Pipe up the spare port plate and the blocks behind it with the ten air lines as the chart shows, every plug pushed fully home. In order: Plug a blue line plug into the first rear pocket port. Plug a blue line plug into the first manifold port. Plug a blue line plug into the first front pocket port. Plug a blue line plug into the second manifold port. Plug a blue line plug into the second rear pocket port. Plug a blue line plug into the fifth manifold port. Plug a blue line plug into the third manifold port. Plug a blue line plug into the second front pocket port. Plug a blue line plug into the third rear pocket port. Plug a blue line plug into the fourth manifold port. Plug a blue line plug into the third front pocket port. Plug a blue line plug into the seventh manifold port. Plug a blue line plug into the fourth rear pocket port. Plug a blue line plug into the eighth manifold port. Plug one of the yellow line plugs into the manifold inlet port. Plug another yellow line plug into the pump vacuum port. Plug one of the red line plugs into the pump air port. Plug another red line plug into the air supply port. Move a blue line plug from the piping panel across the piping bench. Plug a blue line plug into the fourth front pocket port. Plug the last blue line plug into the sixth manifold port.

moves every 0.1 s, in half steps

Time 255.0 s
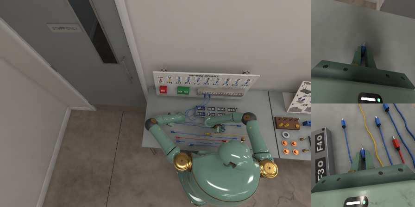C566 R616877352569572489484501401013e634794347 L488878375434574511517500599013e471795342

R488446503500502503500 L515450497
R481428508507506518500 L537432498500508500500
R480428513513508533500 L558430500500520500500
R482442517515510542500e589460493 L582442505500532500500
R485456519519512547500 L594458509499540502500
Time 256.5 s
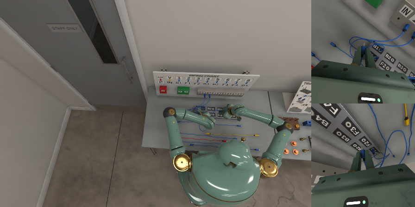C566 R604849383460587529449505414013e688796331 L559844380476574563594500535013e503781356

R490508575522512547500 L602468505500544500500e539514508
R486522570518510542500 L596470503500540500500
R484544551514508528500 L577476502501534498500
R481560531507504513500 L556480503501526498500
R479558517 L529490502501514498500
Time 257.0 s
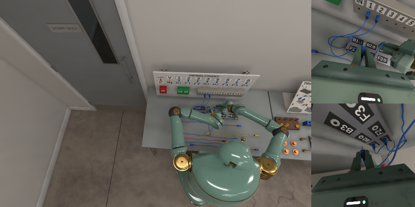C566 R601858397441569541443500418013e688812327 L581838381496574567600501505013e513783358

R483546509
R489530501
R496514499
R498506499 L501498498
hold
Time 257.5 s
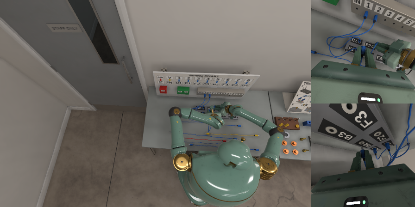C566 R599864398441569542442500418013e685815328 L581838381497574567600500504013e513784358

hold
hold
hold
R498500499
R496502499
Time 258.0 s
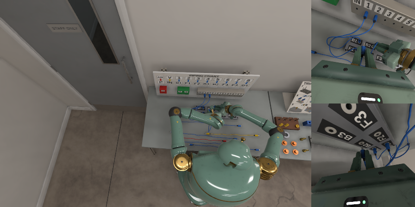C566 R599864398441570541443500418013e685816328 L581838381497574567600500504013e513784358

R496504499
R497506498
R500508497
R500510500
R500510500
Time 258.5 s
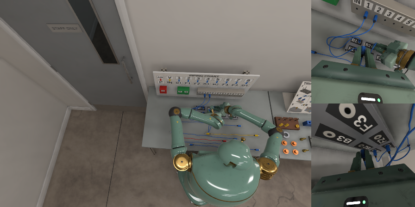C566 R598866398441570541443500418013e684817328 L581838381497574567600500505013e513784358

R500510500
R501510498
R500512497
R500514497
R498514499
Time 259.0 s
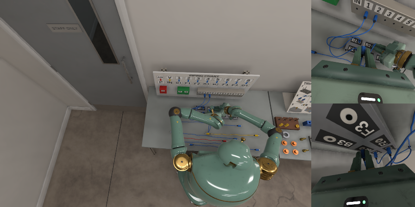C566 R598868398441569542442501418013e684818327 L581838381497574567600500505013e513784358

R498516499
R498520499
R498522499498500499500
R498522499
R498522499
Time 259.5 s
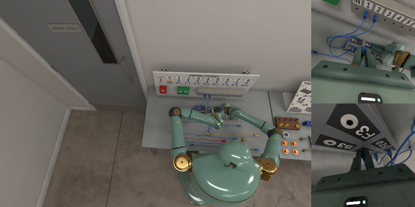C566 R598870398440568543442501418013e683819327 L581837381497574567600500504013e513784358

R499500502500500500500
hold
hold
hold
hold
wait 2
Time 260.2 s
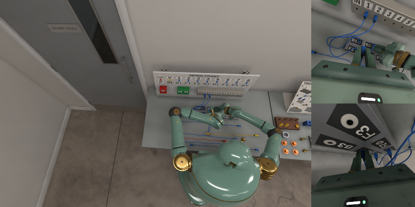C566 R598870398440568542442500418013e684819327 L581838381497574567600500505013e513784358

hold
R499500502500500500514
R499500502500500500509
hold
hold
R502496497
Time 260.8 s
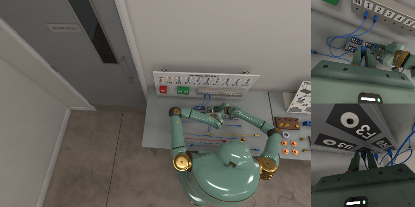C566 R598870399440568542442500418022e683819327 L581838381497574567600500505013e513784358

R514484488
R530466478
R546448467
R557438458498500496503 L503500500
R571452451492496484500 L522502507501502496500
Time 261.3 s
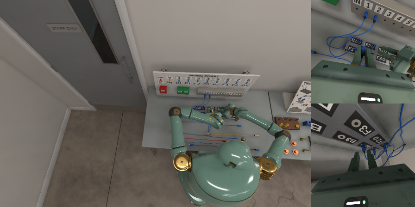C566 R608860392441569543442501419025e694813321 L581838381497574567600500505013e513784358

R579472447486492472503 L545504514500506490500
R579492450482490461500 L567506524499508484500
R577506453480490454503 L584510532499510482500
R578510454477490452500 L591510535500512480500
R578510454477488452503 L591508535500514480500
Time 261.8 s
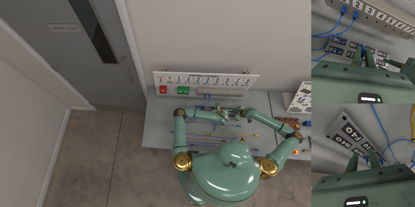C566 R629858379468591527450507414031e701801316 L600840388511574566599487498013e522792358

R578510454477488452500 L579506541499512482500
R578508454477490452503 L563506549499508484500
R578506454478490450500 L540506556501506488500
R578506454478490450504e492466514 L522504557
R578504454477490452500 L509504550
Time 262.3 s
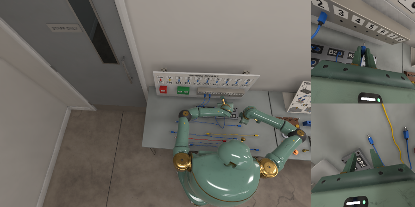C566 R650860367509599506463509408041e701792318 L615842402524573565597476491013e530798357

R580502456477490452503 L505502539
R580502456478488450500 L502500524
R579500457478488450500 L499498512
R576498458480490451500
R571496461481492455504
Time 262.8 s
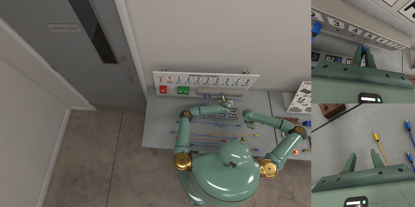C566 R672861355551586491475504403044e699787321 L616843408524572565597476491013e532799356

R558496467484492462500
R544496476486494472500
R523498487492498484500
R506498495
R501498498
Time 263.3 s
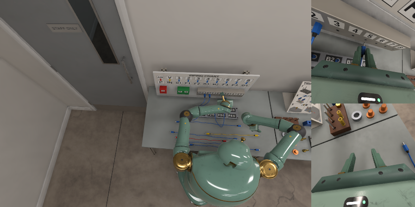C566 R681861350568572486479500402048e697786323 L616843408524572565597476491013e532799356

hold
L500500500
L502500501
L503500502
L504498505
L502498507
